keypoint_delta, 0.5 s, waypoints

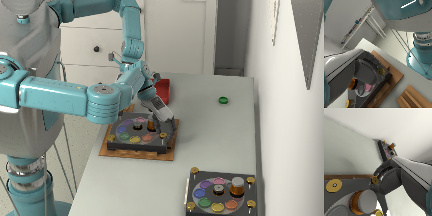R -5 1088 1427, 0 100 0, 67 0 -75, 28, tips 15 25 124, 24 68 125, 6 68 125. L -157 1091 1573, 1 100 1, 33 -1 94, 16, tips 14 -32 124, 23 -63 125, 6 -62 124. Base. Camera 1150, 0 57 82, 100 1 0

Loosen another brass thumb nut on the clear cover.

R501501500530499507466500492t500502500i499499500m500499500 L499500500479500484519499513t502487496i499506498m500506498 B500500500
